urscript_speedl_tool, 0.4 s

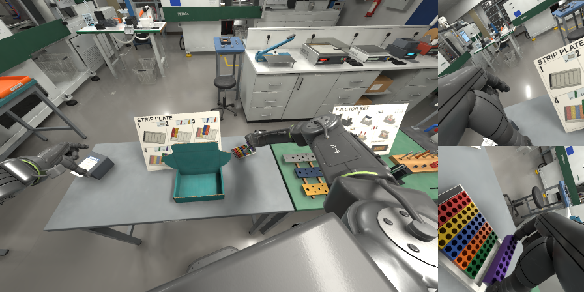R 193 674 569, 31 94 13, -39 0 92, 48, tips 13 -3 104, 12 77 107, 6 38 53, -9 36 47, -18 35 43. L -404 368 253, 11 93 35, 38 29 -88, 59, tips 13 10 103, 13 -86 105, 5 -36 62, -9 -34 56, -18 -33 50. Base. Head -19 50. Camera 723, 0 77 64, 100 0 0

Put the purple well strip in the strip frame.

speedl(in_tool([0.013, 0.003, 0.029, 0.00, 0.00, 0.00]), a=5) # right
rq_move(153) # right
set_thumb([0.000, 0.000, 0.000]) # right
set_index([0.000, 0.000, 0.000]) # right
set_middle([0.000, 0.000, 0.000]) # right
set_ring([0.000, 0.000, 0.000]) # right
set_little([0.000, 0.000, 0.000]) # right
speedl(in_tool([0.000, -0.001, 0.001, 0.00, 0.00, 0.00]), a=5) # left
rq_move(70) # left
set_thumb([0.000, 0.000, 0.000]) # left
set_index([0.000, 0.000, 0.000]) # left
set_middle([0.000, 0.000, 0.000]) # left
set_ring([0.000, 0.000, 0.000]) # left
set_little([0.000, 0.000, 0.000]) # left
set_base([0.000, 0.000, 0.000])
set_head([0.00, 0.00])
